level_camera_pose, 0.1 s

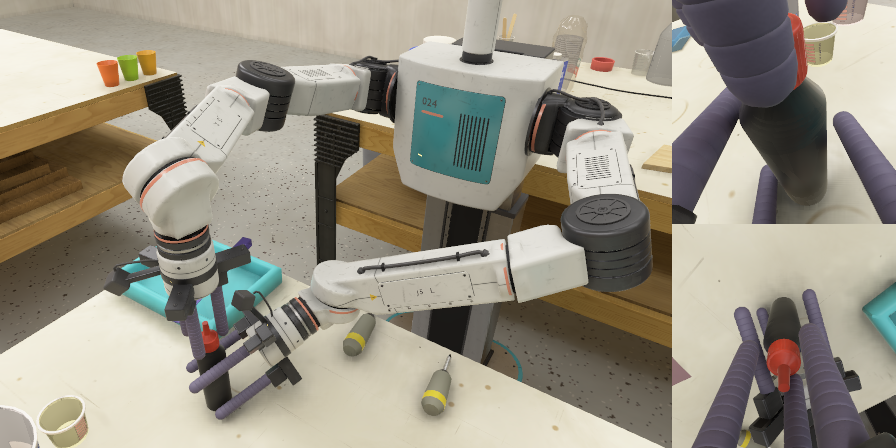R -184 517 504, 0 100 0, -88 0 48, 40. L -190 607 488, -80 33 -50, -53 -1 84, 79. Camera 658, 0 55 84, 100 0 0
R454629376500600500412500548040 L452652372420533450447499584079

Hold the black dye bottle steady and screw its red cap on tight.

R455622377499600498411500545043 L458649376421533448445499584085
